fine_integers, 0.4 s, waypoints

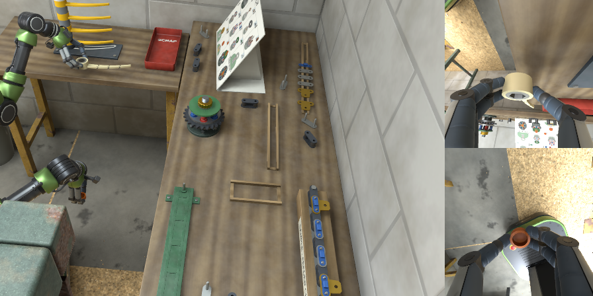R 374 -29 593, 0 0 -100, -38 -92 0, 23, tips 0 -20 145, 12 19 146, -12 20 146. L 434 474 821, 51 -33 -80, 51 86 -3, 40, tips 0 28 145, 12 -30 146, -12 -29 146. Base. Camera 514 -1069 1894, 24 65 -72, 96 -26 8
37381,-2892,59333,30800,-6132,-74,2263,0,-2004,14501,1151,1948,14557,-1152,1991,14590,43420,47375,82074,6498,24241,-2553,4003,0,2788,14505,1152,-2984,14586,-1151,-2866,14596,0,0,0

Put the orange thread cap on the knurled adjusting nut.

37382,-2889,59345,30802,-6132,-77,768,0,-759,14081,1151,954,14231,-1151,754,14139,43732,51465,79224,6118,24151,-2170,2533,0,395,13706,1151,-1395,14197,-1152,-471,13760,20,5,0
